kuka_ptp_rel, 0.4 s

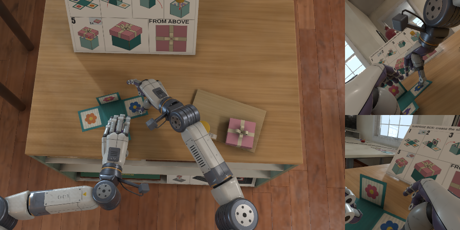R joints 74 21 -68 57 97 -34 1, 766 -18 749, 11 59 -80, 86 34 37, 52, tips 18 3 122, 15 95 126, 6 44 74, -10 40 66, -21 39 60. L joints 73 25 -82 109 0 -79 82, 636 2 770, 64 -6 -76, -76 7 -64, 82, tips 15 2 125, 21 -96 126, 4 -96 126, -13 -96 121, -28 -96 106. Torso joints 414. Base. Camera 330 -146 2023, 28 0 -96, 2 -100 1

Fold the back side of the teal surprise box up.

R: GRIP(65.9)
L: PTP_REL {A1 0.95, A2 1.15, A3 1.52, A4 -2.66, A5 0.84, A6 4.32, A7 -1.20}
L: GRIP(82.2)
